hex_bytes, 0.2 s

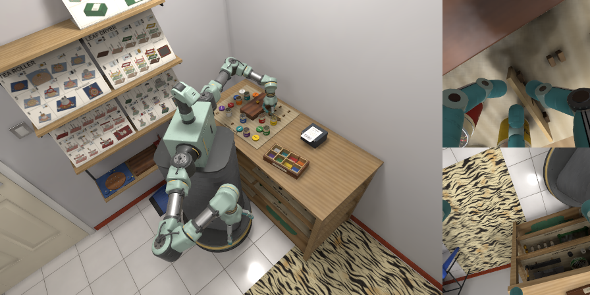R -95 1046 446, 0 100 0, 21 0 98, 142, tips 0 -82 147, 71 41 147, -71 41 147. L 172 1254 1342, 0 100 0, 76 0 65, 24, tips 0 20 146, 18 -10 146, -17 -10 147. Base. Camera 1306, -11 76 64, 99 14 0

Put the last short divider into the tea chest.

80080080080080080000080080080080080080080080080080080180A800800800D44800800800800800800800800800800800800
